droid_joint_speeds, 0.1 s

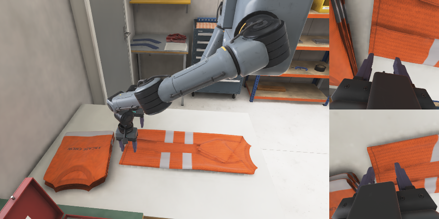R joints 16 -9 -18 65 26 -83 84, 501 -97 88, 0 0 -100, -100 0 0, 52. L joints 63 10 -103 55 -60 -12 45, 502 92 88, 0 0 -100, -100 0 0, 52. Torso joints 616. Base. Camera 251 829 869, 8 -81 -58, -100 -9 0

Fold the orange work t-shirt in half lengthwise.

[0.17, -0.10, 0.19, -0.46, -0.12, 0.30, 0.00, 0.50, -0.10, -0.26, -0.07, -0.58, 0.13, 0.18, -0.25, 0.50, 0.000, 0.000, 0.000, 0.00]
